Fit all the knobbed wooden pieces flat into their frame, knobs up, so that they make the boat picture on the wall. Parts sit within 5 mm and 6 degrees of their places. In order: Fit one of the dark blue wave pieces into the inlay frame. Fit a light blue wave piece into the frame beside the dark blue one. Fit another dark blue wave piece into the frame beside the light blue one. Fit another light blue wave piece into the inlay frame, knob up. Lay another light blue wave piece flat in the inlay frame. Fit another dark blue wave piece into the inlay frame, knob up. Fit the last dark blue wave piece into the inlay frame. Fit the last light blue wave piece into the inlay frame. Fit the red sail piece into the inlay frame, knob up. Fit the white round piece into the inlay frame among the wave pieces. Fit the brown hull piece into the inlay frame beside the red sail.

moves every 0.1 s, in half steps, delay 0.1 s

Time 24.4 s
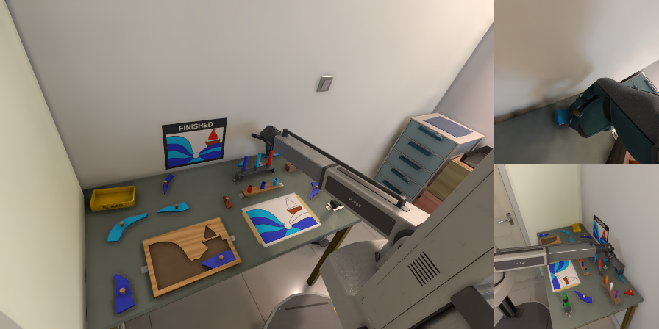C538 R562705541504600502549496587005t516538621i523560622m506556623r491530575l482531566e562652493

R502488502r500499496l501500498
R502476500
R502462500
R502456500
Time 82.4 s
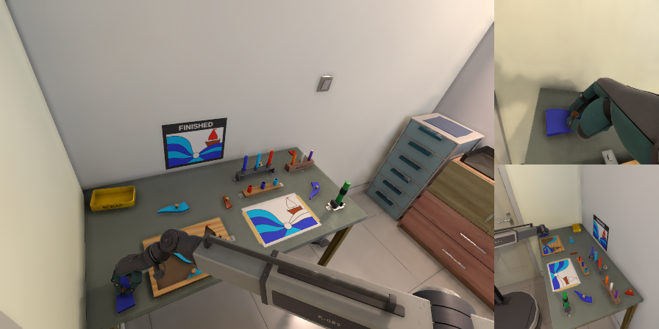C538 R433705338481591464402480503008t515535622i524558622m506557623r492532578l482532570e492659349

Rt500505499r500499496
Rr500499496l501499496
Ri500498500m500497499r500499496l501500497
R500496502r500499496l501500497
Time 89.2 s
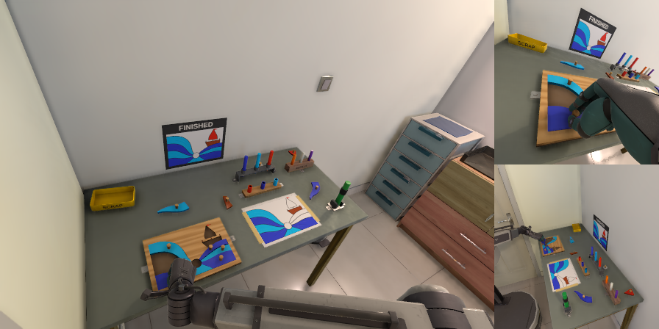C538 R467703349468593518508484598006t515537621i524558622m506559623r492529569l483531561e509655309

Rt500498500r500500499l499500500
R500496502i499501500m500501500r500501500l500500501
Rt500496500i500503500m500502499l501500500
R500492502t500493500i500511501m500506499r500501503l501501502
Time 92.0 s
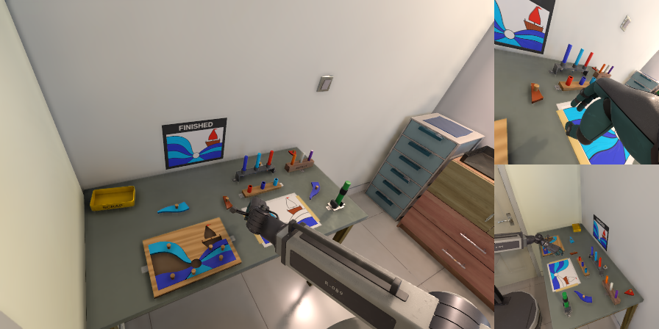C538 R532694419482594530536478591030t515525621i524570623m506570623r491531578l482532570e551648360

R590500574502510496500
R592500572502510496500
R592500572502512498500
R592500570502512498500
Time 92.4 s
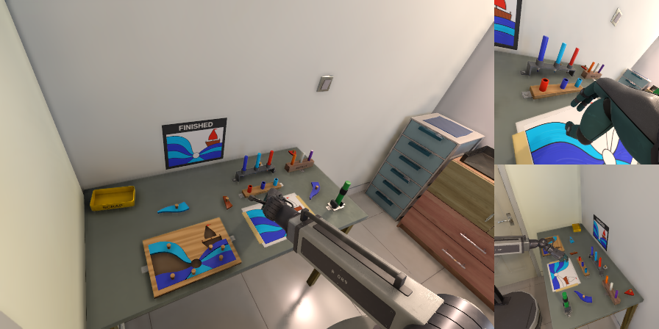C538 R551694434487594532542476588030t515525621i524570623m506570623r491531578l482532570e563648372

R590500570500512496500
R592500568500512496500
R593500566502510496500
R593500564502510496500
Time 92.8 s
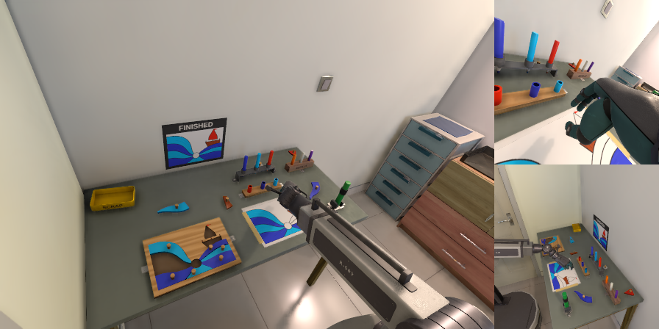C538 R571694449491594533549475584030t515525621i524570623m506570623r491531578l482532570e575648385

R591502562500512496500
R591502560500512496500
R589500558502512496500
R589500556502512496500
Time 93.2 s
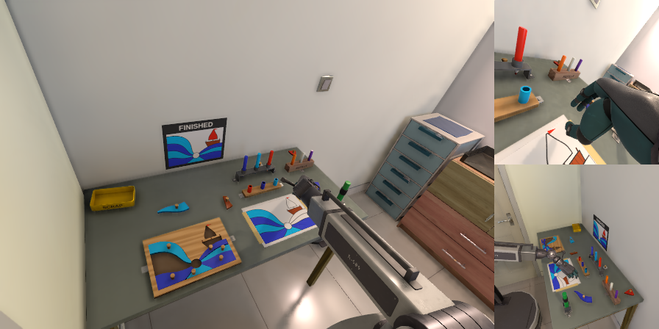C538 R590694462496594534554474580030t515525621i524570623m506570623r491531578l482532570e587649397

R589500556500510496500
R586500552500510496500
R580502545500510496500
R563506532500508496500
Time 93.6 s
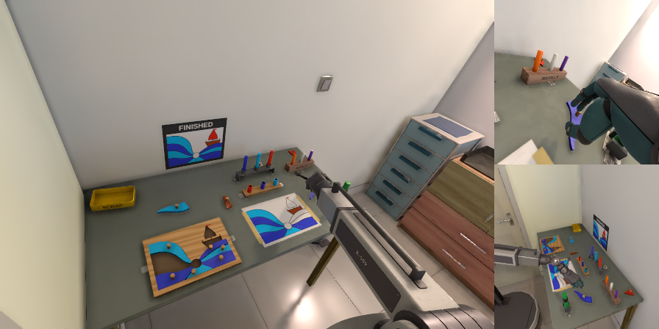C538 R609694473500594534560472575030t515525621i524570623m506570623r491531578l482532570e599650408

R544510520502506498500
R521512508502504498500
R508510503
hold
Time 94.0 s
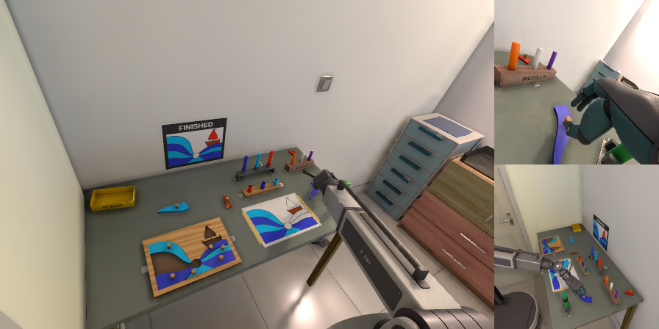C538 R619696478503594535563471572030t515525621i524570623m506570623r491531578l482532570e605652413

hold
R500502500
hold
hold
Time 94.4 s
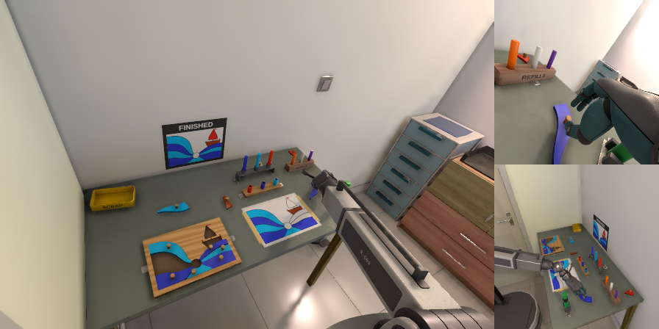C538 R619696478504594535563470572030t515525621i524570623m506570623r491531578l482532570e605653413

hold
hold
R500502500
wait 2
R500500502
hold
R502504504t500502500i500498500m500497500
R505514508t500504500i500496500m500496500
R507522511m500496500
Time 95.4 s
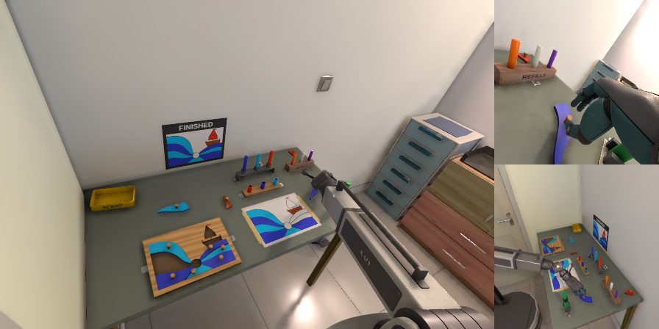C538 R619697478504594535563470572028t515526621i524569623m506569623r491531578l482532570e605653414

R507528511t500503500i500496500m500496500
R505526508t500503500i500496500m500496500
R504520504t500503501i500496500m500496500
R502514502i500496499m500496500
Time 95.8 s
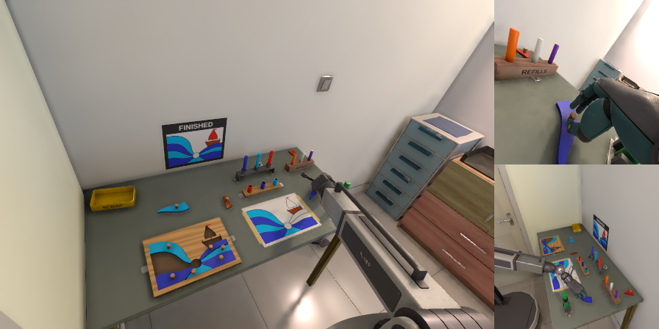C538 R621703480504594535563471572019t515530621i524564623m506564623r491531578l482532570e606658416

Rt500504500i500496499m500496500
R500504502t500505500m500496500
Rt500505500i500499500m500495500
R500502500t500504500m500495500
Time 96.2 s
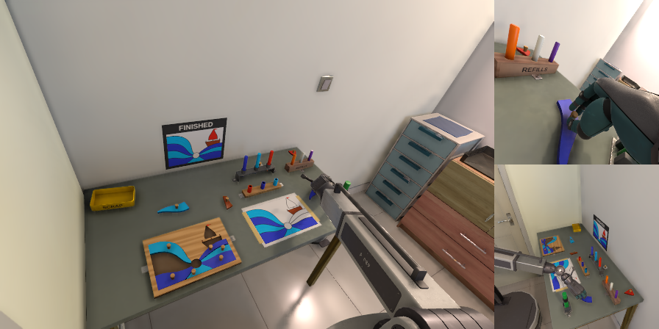C538 R621704480504594535563470572010t515534622i524560622m506559623r491531578l482532570e606659416

Rt500499500m500501500
Rm500501499
hold
Ri500499500
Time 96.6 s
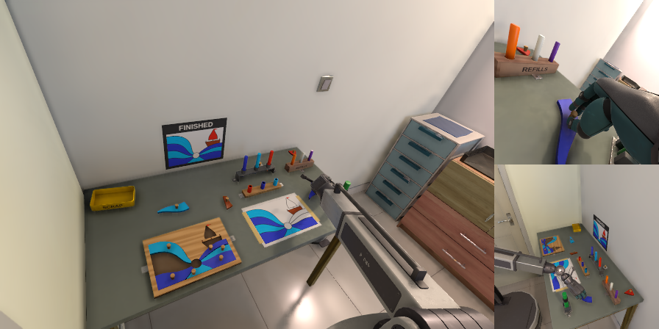C538 R621704480504594535563470572010t515534622i524560622m506559623r491531578l482532570e606659416

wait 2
Ri500497499
R502496502i500495499
R502486502
R500476500t500504499i499502501r500500499
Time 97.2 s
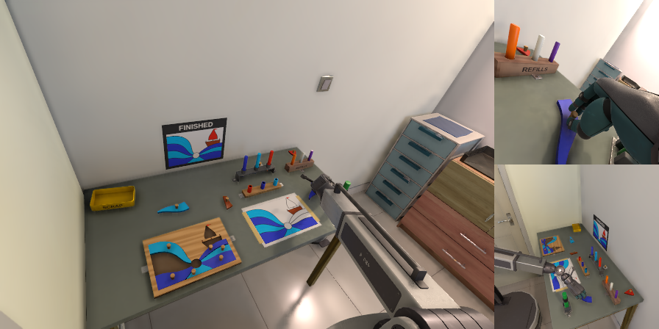C538 R621704480504594535563470572010t515533622i524557622m506559623r491531578l482532570e606659416

R500466500t500506498i499503501m500499500r500499496l501500498
R500460500t500508498i499501500m500497499l501499497
R500472502t500505499i500498500r500499496l501499496
R500490502i500497499r500499496l501500497
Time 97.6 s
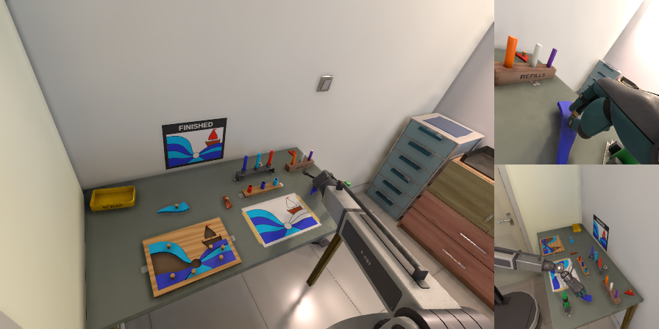C538 R621697480504594535563471572008t515536622i523558622m507560623r492531576l482532568e606653416

R502498502m499496499r500499496l501500497
Rr500499496
Ri500499500
hold
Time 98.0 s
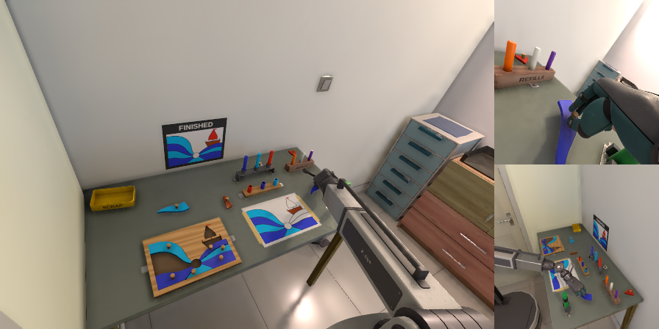C538 R621696480504594535563470572007t515536622i524557621m506559623r492530572l483531564e606652416

R498492502
R498478502
R486456499498494500500
R466434493498488500500
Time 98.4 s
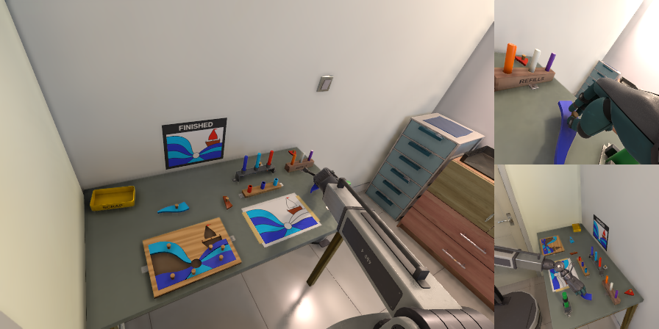C538 R620694480504594535563470572007t515536622i524557622m506559623r492529571l483531564e606650416

R443428483500480500500t500505498m500496498r500500498l501500500
R424442471500474500500r500500497
R411464464500470500500t500507498i499498499m500495498l501500499
R409484460502468500500r500500497
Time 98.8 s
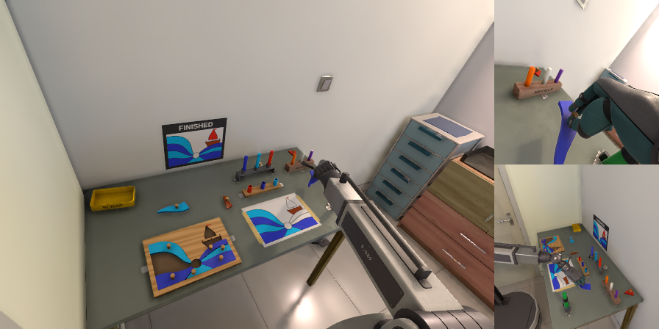C538 R609680476500594535552471580007t515536622i524557622m506559623r492529571l483531563e601639410

R407496458500468500500l501500499
R408502456500468500500
R408502454500468502500
R406502452500468502500
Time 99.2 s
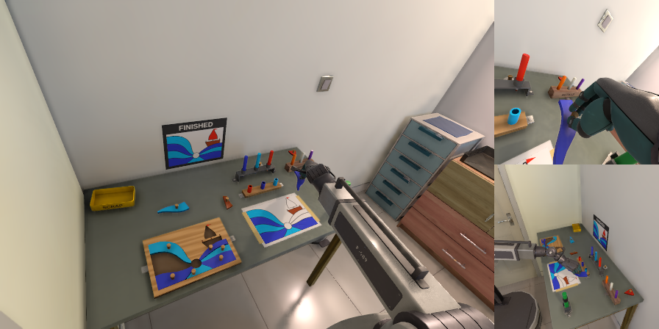C538 R589678467493594534533470589006t515536622i523557621m506559623r492529569l483531562e592637400

R404500451500468500500
R404502449500468500500
R404502447500468502500
R404502445500468502500
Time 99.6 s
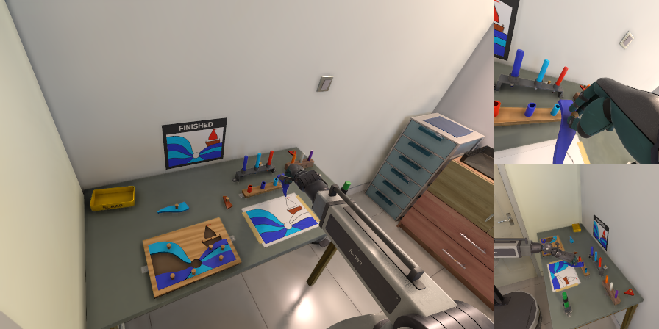C538 R569678456486594532512469594006t515536622i523557621m506559623r492529569l483531561e584637390

R405502443500468502500
R405502441500468502500
R405502439500468500500
R405504439500468500500
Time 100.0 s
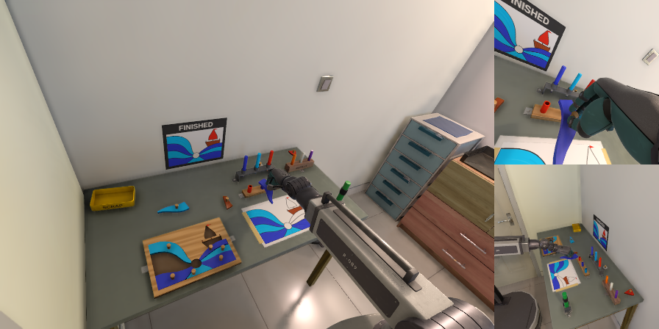C538 R548678444479593529490468594006t515536622i523557621m506559623r492529569l483531561e575637381

R405508437500466502500
R405508437500468502500
R407508436500468502500
R409510434500468502500
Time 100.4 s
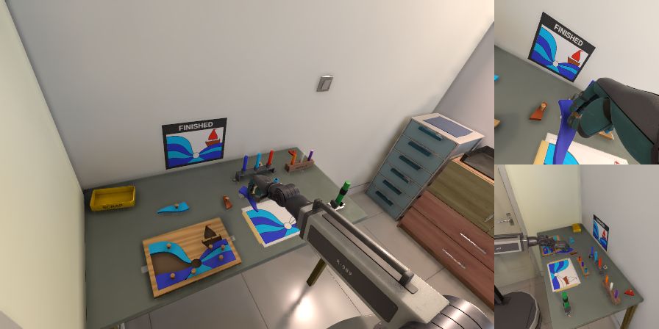C538 R528679430473593524469468589006t515536622i523557621m506559623r492529569l483531561e566638373

R410512432498468502500
R410512432498468502500
R412514432500466502500
R414516430500466502500
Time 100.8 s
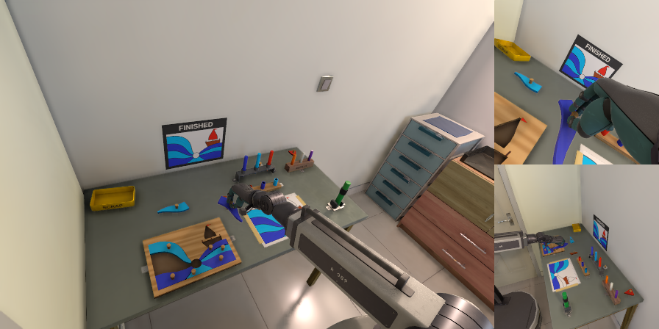C538 R508681415468593518450468580006t515536622i523557621m506559623r492529569l483531561e557640367

R414516428500468502500t499506498r499500498
R416516428500468502500
R416516428500468502500
R418518429498468502500
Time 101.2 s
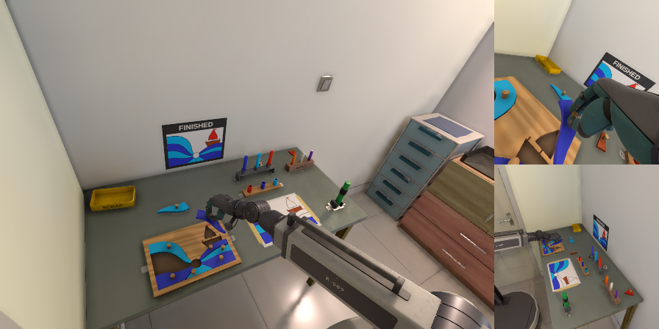C538 R490684400465593511433467566006t515536622i523557621m506559623r492529569l483531561e546643361

R420520427498468502500
R424520425500468502500
R426520425500468502500
R432520428500468500500
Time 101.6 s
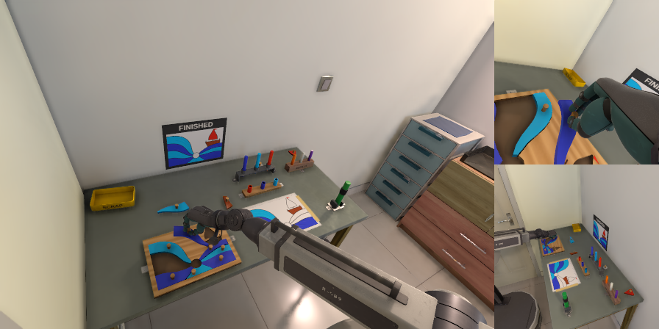C538 R473688384463593503420466549006t515536622i523557621m506559623r492529569l483531561e535646356

R445520437500474500500
R464520453498480502500
R481526470498488502500
R493534489
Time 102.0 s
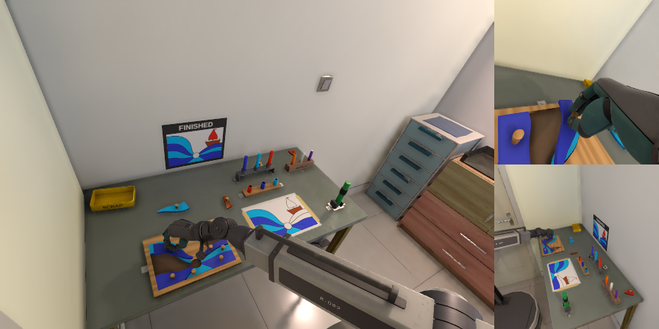C538 R461692370463593497412466533006t515536622i523557621m506559623r492529569l483531561e526649352

R500534500
R502526502
R502516502
R502506502
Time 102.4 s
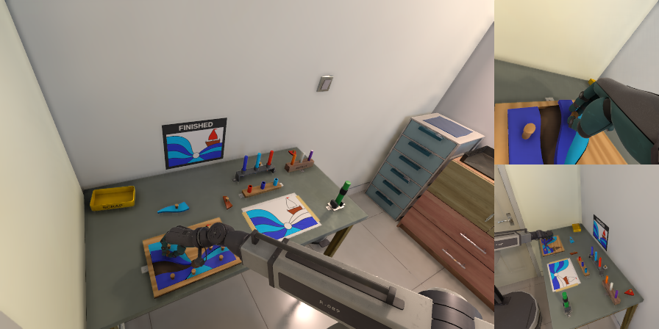C538 R460699368463593496411466531006t515536622i523557621m506559623r492529569l483531561e525655352

hold
R502500502
hold
R502500502500498500500
R502502502
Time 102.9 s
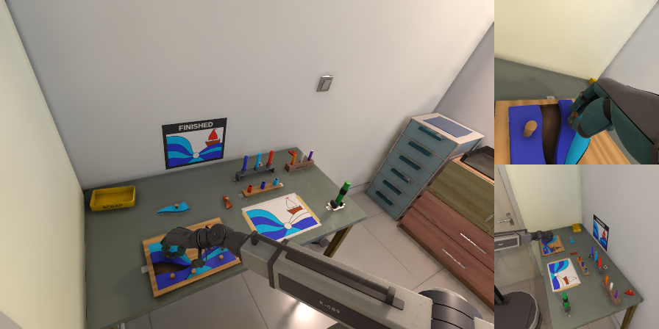C538 R460700368463593496411466531006t515536622i523557621m506559623r492529569l483531561e525656352

R502506502502498498500
R502510502
R502510502
R502510502
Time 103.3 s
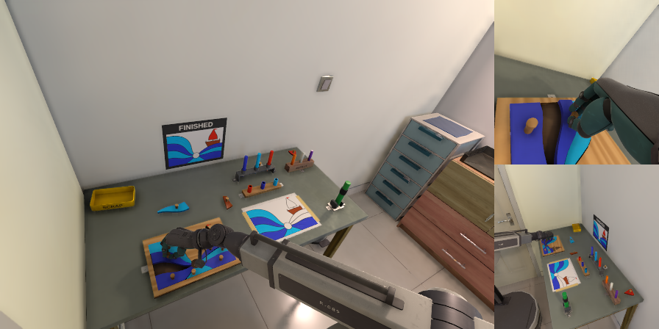C538 R460701368464593496411466530006t515536622i523557621m506559623r492529568l483531561e525657352

R500506504
R495502506500496500500
R493500507
R493502509498496502500
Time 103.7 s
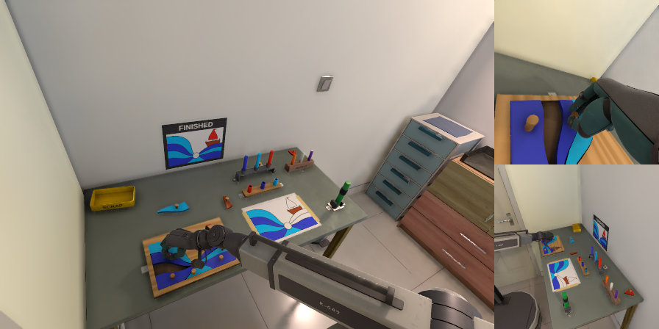C538 R460702369464593496410466529006t515536622i523557621m506559623r492529569l483531561e524658353

R495502508498496502500
R497500506
Rt499507498i500500501
hold
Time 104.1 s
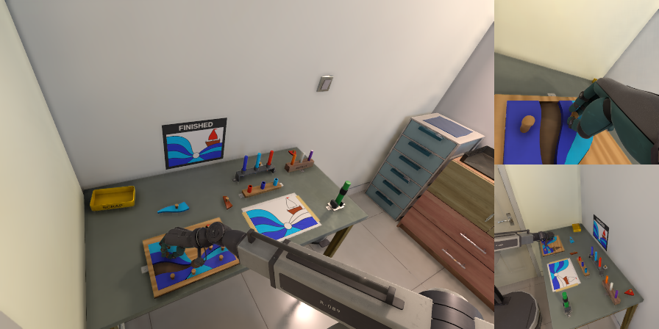C538 R459702370463593494410466527007t515535622i523556621m506558622r492529569l483531561e523658355

hold
Rt499504499m500498499r500500499
Rt500501500m500501500r500500501l500500501
R500498504t500499500r499500500l499500500
Ri500501500m500501500r500500499l501500500
R500498502t500500499i500503500m500501500r500500499l501500500
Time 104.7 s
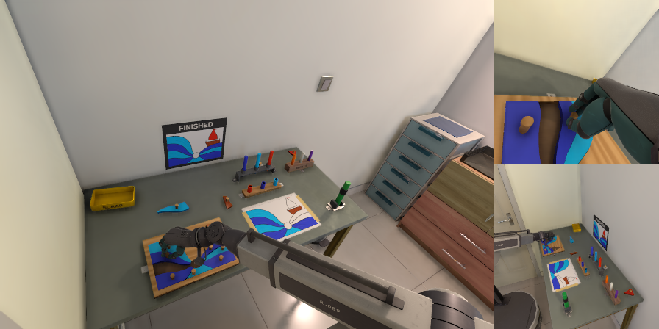C538 R459702370463593494410466527010t515533623i523556622m506558622r492529569l482531561e523658355

R500496502t500500499i500504500m500502500l501500500
R500492502t500496499i500506500m500506500r500500501l500500501
R502488502t500491499i500510500m500510500r500501503l500500504
R502480502i501511501m500509500r499501506l501500505
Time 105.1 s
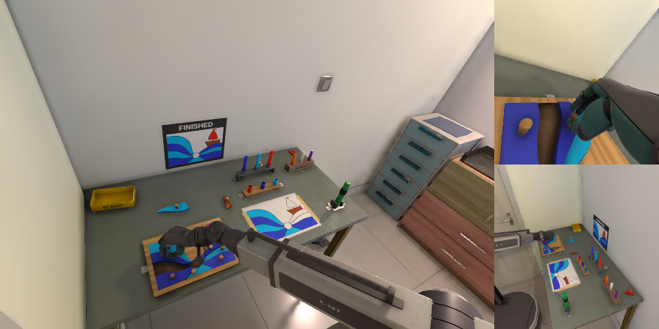C538 R458701370463593494410466527017t515530622i523561622m506562622r492529569l482530561e523658355

R502470502t500496500r499502507l501500505
R501466506500502500500r500501504l500500504
R501470510500508500500t500501500i500500501r500501503
R498482520498518500500t500501500i500499500l500501502
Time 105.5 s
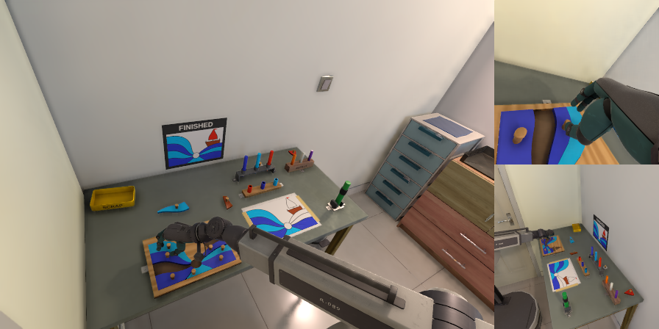C538 R458695370463593495410466528031t515524622i524571623m506570622r491531576l482530567e523653355

R498494528496526500500l500502503
R497500536494534499500
R497500540494538499500
R496500542496540500500
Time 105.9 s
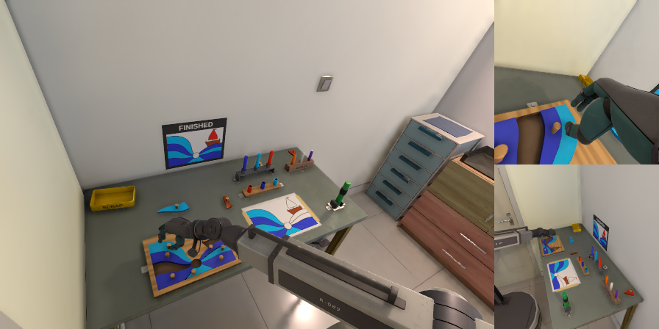C538 R458694376463593499418468547030t515525622i524570623m506570622r491531578l482532570e522651354

R496500542496540500500
R498500542496540502500
R498500544496540502500
R496500544496540502500
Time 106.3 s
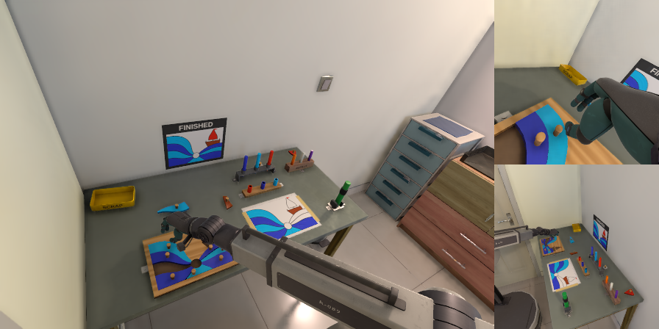C538 R457694385463593506434470569030t515525622i524570623m506570622r491531578l482532570e518651353

R496500542498540502500
R496498542498540502500
R496498544498540502500
R496498544496542504500
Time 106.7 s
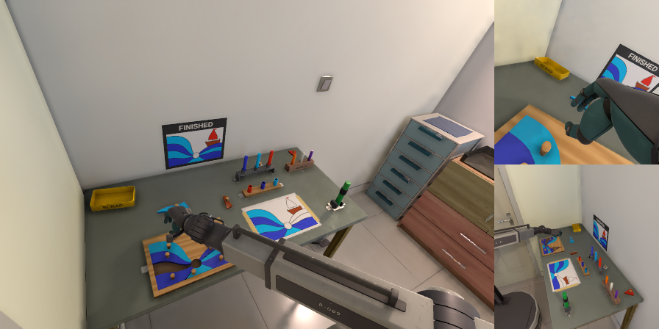C538 R456694394465593513457471585030t515525622i524570623m506570622r491531578l482532570e511651353

R496498542496540504500
R496500542498540504500
R496500542498540504500
R496500542498540504500
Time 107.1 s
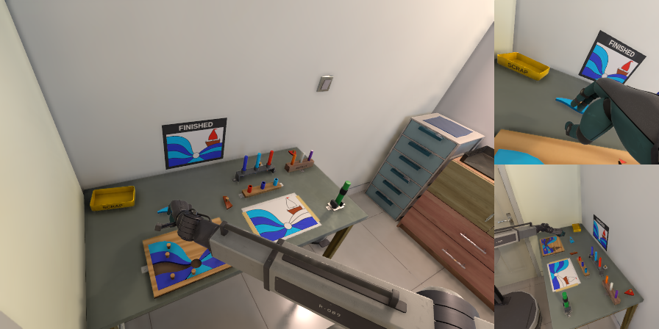C538 R455694403467592521484473595030t515525622i524570623m506570622r491531578l482532570e502651355

R496500542498540504500
R495500540498540504500
R495500540498538504500
R494500542498538504500
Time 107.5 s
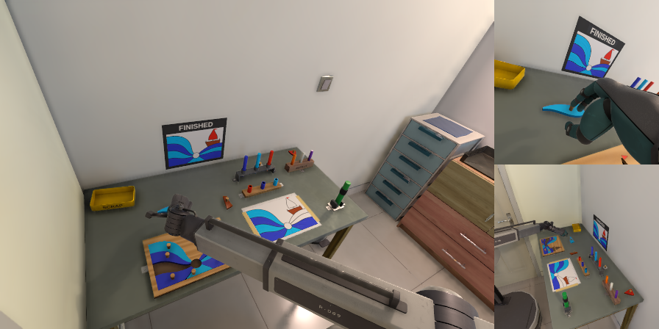C538 R454694411471592528513475596030t515525622i524570623m506570622r491531578l482532570e492651358

R496500542498538504500
R495500540500538504500
R495502538500536504500
R497506530500530504500
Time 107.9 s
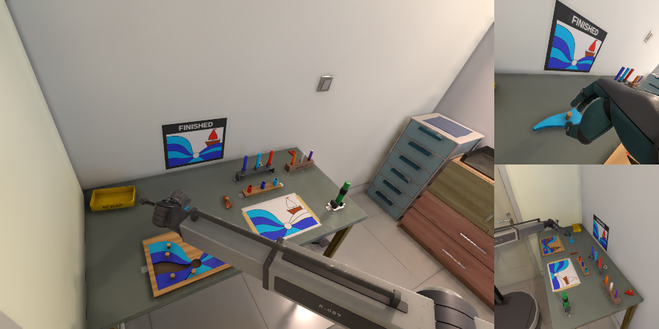C538 R452694420476591534540477589030t515525622i524570623m506570622r491531578l482532570e480651365

R500512522500520502500
R499512512500510500500
R499510506
hold
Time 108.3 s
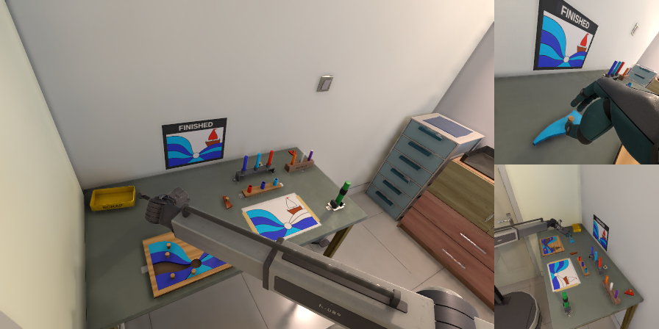C538 R452696424480591536551478583030t515525622i524570623m506570622r491531578l482532570e474653369

hold
R502500500
hold
R502500502t500501500i500499500
R505508506500500502500t500505500i500496500m500496500
R507518513
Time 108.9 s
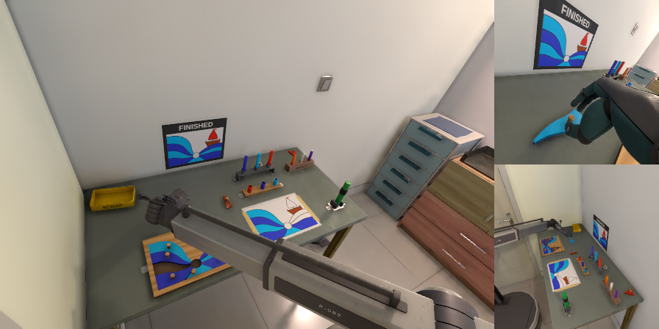C538 R452697424480591536551478583030t515525622i524570623m506570622r491531578l482532570e474654369

R509526513t500504500i500496500
R507528513t500504500i500496500m501496500
R505524508t500504500i500496500m501496500
R504518504i500495499m500496500
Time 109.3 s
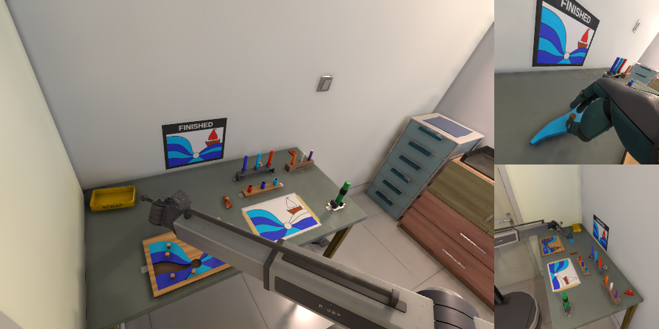C538 R453702426479591537551478583020t516530622i524565623m506565622r491531578l482532570e475658371

R502510502t499504500i500496499m500496500
R502504502t499504500i500497499m500496500
Ri500499500m500496500
R502500500t500504500m500496500
